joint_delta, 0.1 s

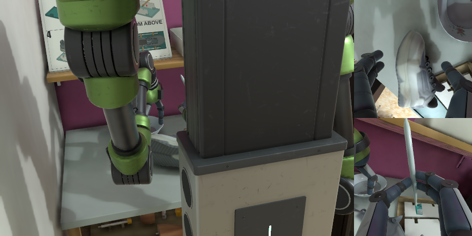R joints -34 -21 131 -7 -35 81, 508 -54 979, 99 -14 -2, -13 -92 36, 4, tips 0 -9 144, 12 11 146, -12 12 146. L joints -15 16 111 14 -98 158, 535 86 888, -9 10 -99, 73 -67 -14, 109, tips 0 64 145, 12 -62 147, -12 -63 146. Torso joints 547. Base. Camera -625 241 1458, 89 -19 -42, -23 -97 -5

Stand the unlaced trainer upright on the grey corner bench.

R500500499500502498496t500518491i500484492m500483492 L499494504497508500498t500498500i500502500m500502500 B500500500
